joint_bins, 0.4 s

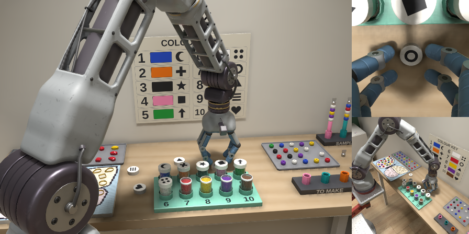R joints 44 33 109 0 38 -131, 686 -368 42, 1 -1 -100, 4 100 -1, 37, tips 18 -27 147, 18 26 147, -18 27 147, -18 -26 147. Torso joints 345. Camera -156 -170 537, 92 -8 -39, -10 -99 -3

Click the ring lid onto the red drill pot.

128 136 130 128 118 128 44 128 134 128 128 121 128 128 123 128 128 133 128 128
